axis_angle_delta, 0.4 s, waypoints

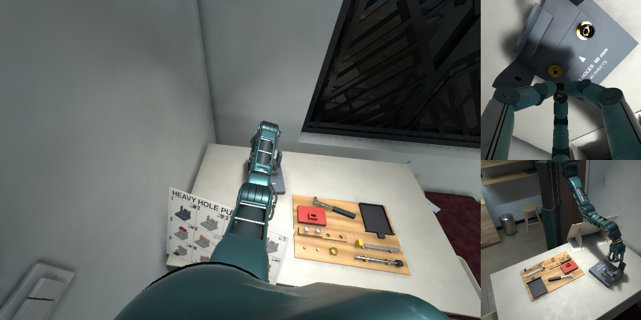R 563 -364 141, -3 1 -100, -93 36 3, 13, tips 0 -15 152, 12 7 152, -13 7 152. Base. Head -26 50. Camera 99 -35 816, 57 -29 -77, -44 -90 0

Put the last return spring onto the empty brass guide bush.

position: 0.8 -0.1 -3.0; rotation: -0.17 -0.40 -0.90 2.8; gripper: 0.0; thumb: 0.0 0.6 -0.3; index: -0.8 -0.7 -0.5; middle: 0.7 -0.7 -0.4
base: 0.0 0.0 0.0
